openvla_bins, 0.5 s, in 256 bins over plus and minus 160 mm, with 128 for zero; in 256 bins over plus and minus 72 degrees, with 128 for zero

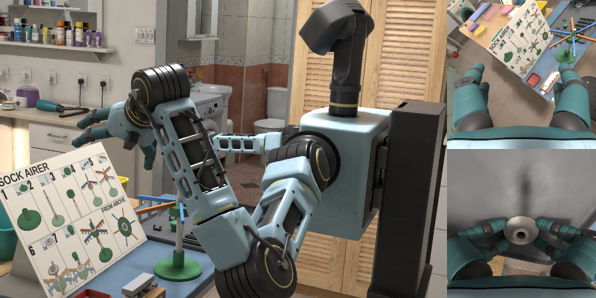R -64 193 1895, -5 97 22, -99 -7 7, 37, tips 19 -27 111, 19 27 111, -19 27 111, -19 -27 111. L -191 -8 1020, -45 37 81, 89 31 35, 112, tips 19 66 131, 19 -66 131, -19 -66 131, -19 66 131. Base. Camera 614, 5 -97 -22

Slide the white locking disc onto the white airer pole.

128 128 128 128 128 128 70 128 131 126 128 125 126 128 126 126 128 130 126 128 128 128 128 128 128 255 128 128 128 128 128 128 128 128 128 128 128 128 128 128 128
